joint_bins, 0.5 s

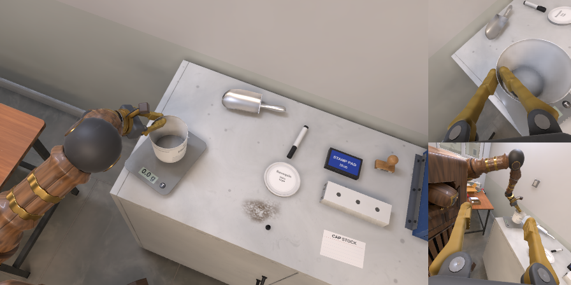R joints 144 20 9 102 -124 88 -136, 407 -94 372, -32 95 -7, 95 32 2, 100. L joints 122 6 -44 115 138 -62 42, 497 498 136, 80 10 -59, 13 -99 0, 2. Torso joints 482. Camera 363 -16 1064, 24 38 -89, 91 -40 8

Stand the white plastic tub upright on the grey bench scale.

128 128 128 128 128 128 128 255 118 133 133 123 135 125 122 1 128
